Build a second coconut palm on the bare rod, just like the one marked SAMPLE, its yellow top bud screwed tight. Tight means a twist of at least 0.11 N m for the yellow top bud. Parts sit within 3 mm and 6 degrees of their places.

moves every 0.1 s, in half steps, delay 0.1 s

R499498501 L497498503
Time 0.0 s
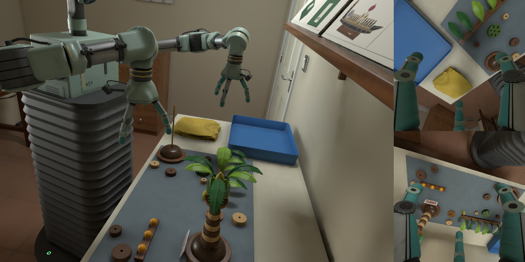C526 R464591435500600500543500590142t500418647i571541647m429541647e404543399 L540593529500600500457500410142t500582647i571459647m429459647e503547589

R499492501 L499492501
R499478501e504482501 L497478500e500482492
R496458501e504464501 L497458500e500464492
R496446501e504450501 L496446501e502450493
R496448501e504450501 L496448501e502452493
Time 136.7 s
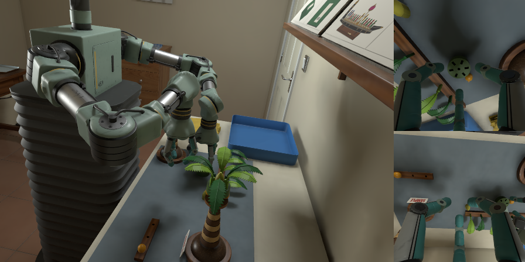C526 R492618440500600500562500579037t500473647i523513646m477513646e459570380 L518645487500600500402500518068t500542646i536479646m463479646e507570555

L499496501
hold
hold
hold
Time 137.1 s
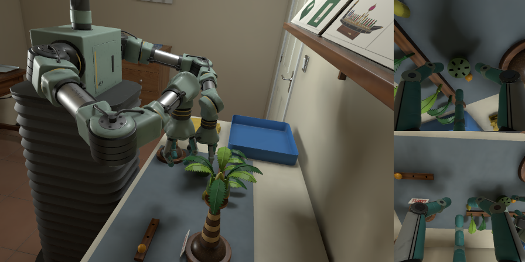C526 R492618440500600500562500578037t500473647i523513646m477513646e458570380 L518645487500600500402500518068t500542646i537479646m463479646e507570555

hold
L497498503
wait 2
L500512503
L500530503
L499542501
L499544501
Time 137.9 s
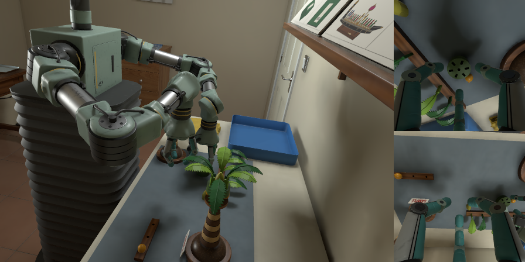C526 R492618440500600500562500578037t500473647i523513646m477513646e459570380 L519647487500600500402500518069t500542646i537479646m463479646e507572555

L499536501
R497496503 L497526503t500496500i496502500m503502500
L499514501499500499500t500490500m509505500
Lt500495500i496502500m505503500
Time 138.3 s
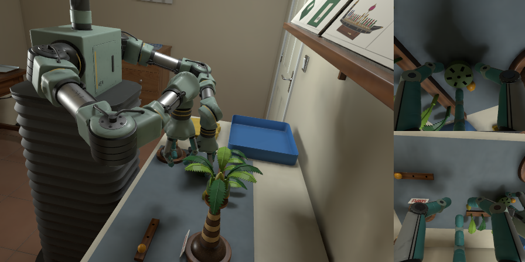C526 R492618440500600500562500578037t500473647i523513646m477513646e459570380 L519655487500600500402500518067t500542646i536479646m463479646e506576554

Lt500495500i496502500m504502500
L497498503t500497500i496502500m503502500
Li499500500
Lt500497499i496502499m504502499
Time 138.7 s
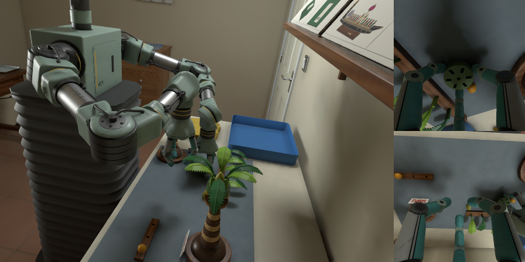C526 R492618440500600500562500578037t500473647i523513646m477513646e459570380 L519656487500600500402500518056t500535647i532481647m469482647e506577554

Lt500496498i494504498m506503498
Lt500497499
hold
L499498501
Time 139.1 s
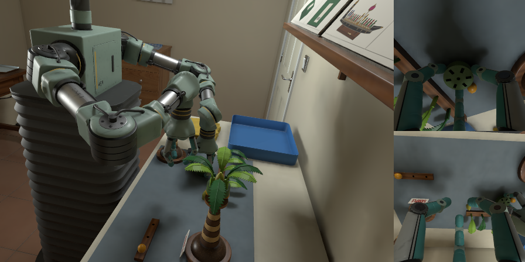C526 R492618440500600500562500578037t500473647i523513646m477513646e459570380 L519656487500600500402500518054t500534646i532482646m470483646e506577554

hold
Lt500496499i495502499m504502499
hold
hold
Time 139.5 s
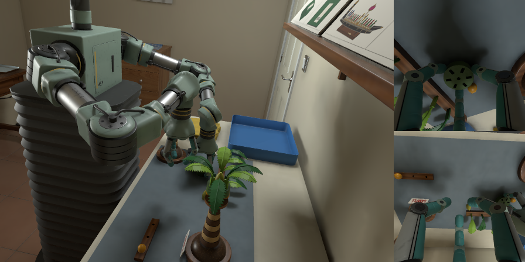C526 R492618440500600500562500578037t500473647i523513646m477513646e459570380 L519656487500600500402500518054t500534646i532482646m470483646e506577554

hold
hold
hold
hold
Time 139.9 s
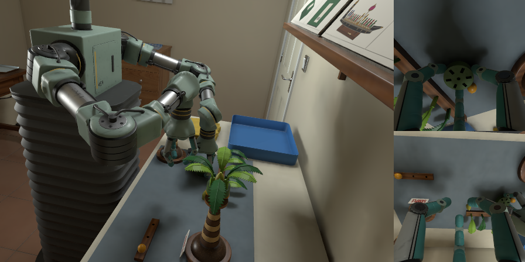C526 R492618440500600500562500578037t500473647i523513646m477513646e459570380 L519656487500600500402500518054t500534646i532482646m470483646e506577554

hold
hold
hold
hold
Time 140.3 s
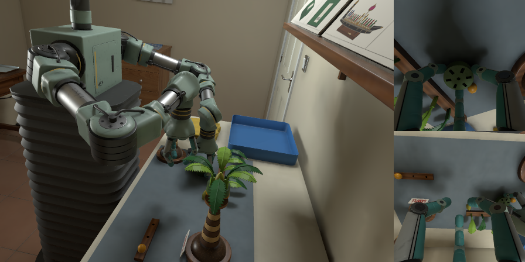C526 R492618440500600500562500578037t500473647i523513646m477513646e459570380 L519656487500600500402500518054t500534646i532482646m470483646e506577554

hold
hold
hold
hold
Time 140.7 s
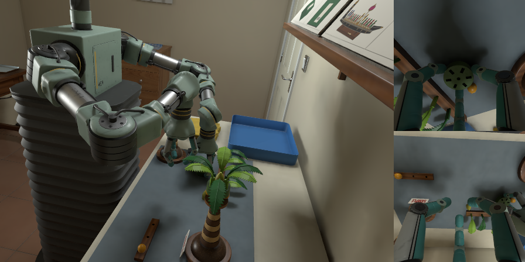C526 R492618440500600500562500578037t500473647i523513646m477513646e459570380 L519656487500600500402500518054t500534646i532482646m470483646e506577554

hold
hold
hold
hold
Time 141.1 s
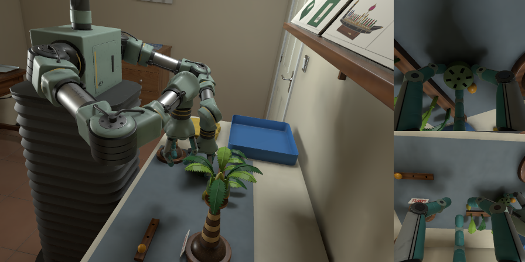C526 R492618440500600500562500578037t500473647i523513646m477513646e459570380 L519656487500600500402500518054t500534646i532482646m470483646e506577554

hold
hold
hold
hold
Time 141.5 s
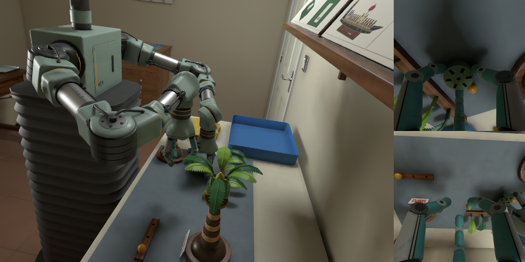C526 R492618440500600500562500578037t500473647i523513646m477513646e459570380 L519656487500600500402500518054t500534646i532482646m470483646e506577554

hold
hold
hold
hold
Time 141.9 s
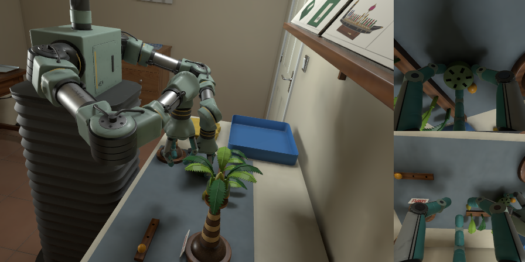C526 R492618440500600500562500578037t500473647i523513646m477513646e459570380 L519656487500600500402500518054t500534646i532482646m470483646e506577554

hold
hold
hold
hold
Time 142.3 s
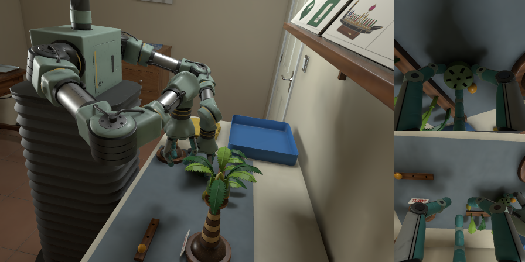C526 R492618440500600500562500578037t500473647i523513646m477513646e459570380 L519656487500600500402500518054t500534646i532482646m470483646e506577554

L497476503
R500500506 L497456508
R510508527 L498440530500496500500
R520520555 L496440557500492500500
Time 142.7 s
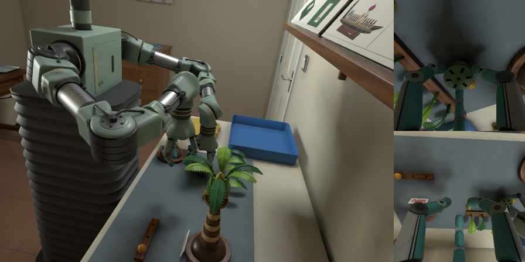C526 R493618440500600500562500578037t500473647i523513646m477513646e459570380 L519651488501600500402501518054t500534646i532482646m470483646e506575555

R536534591 L493440590500486500500e496468593
R548544615499500501500 L490438616500484500500
R555550631 L487440633500482500500
R556550635497500500500 L483444637500482500500
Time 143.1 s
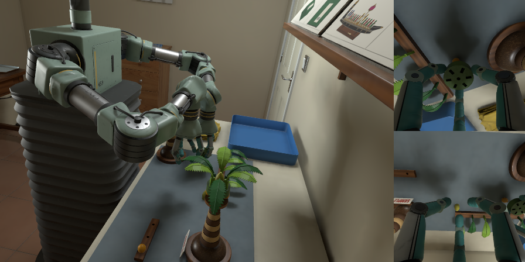C526 R499624456499600500562501578037t500473647i523513646m477513646e468574391 L518641504501600500401501510054t500534646i532482646m470483646e506568569

R555552636 L478448638500480503500
R555552634 L476452638501480501500
R554550627499500499500 L476456638501480501500
R548548615 L474462634500482500500
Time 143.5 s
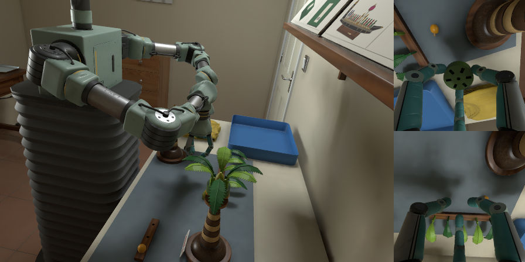C526 R510634480498600498562503578037t500473647i523513646m477513646e479580415 L514632529501600499400501498054t500534646i532482646m470483646e498561593

R537548590 L476470621500484500500
R525550560500500500500 L476478602501488501500i495504499m505502499
R511548528 L482488570501492501500
R503540509 L488494545
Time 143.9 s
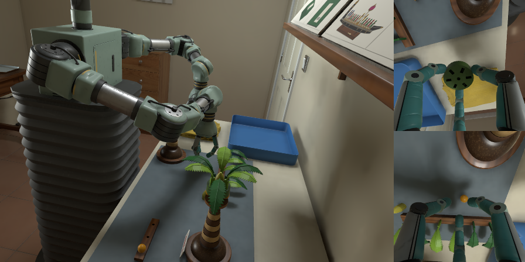C526 R516643496497600497562504578037t500473647i523513646m477513646e483584435 L510628550501600499401500489054t500534646i532482646m470483646e485557613

R500524497 L493498521
L494498508
R497500497
L497498500
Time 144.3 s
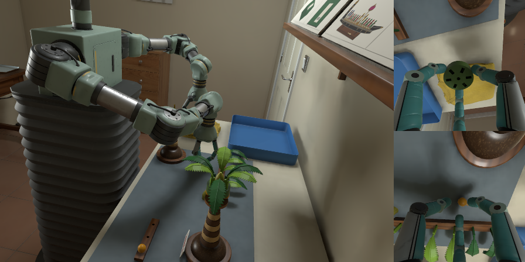C526 R517648496497600498562504578037t500473647i523513646m477513646e482587437 L509628554500600499401500488054t500534646i532482646m470483646e481556618

hold
hold
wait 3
R497496494 L497496494
hold
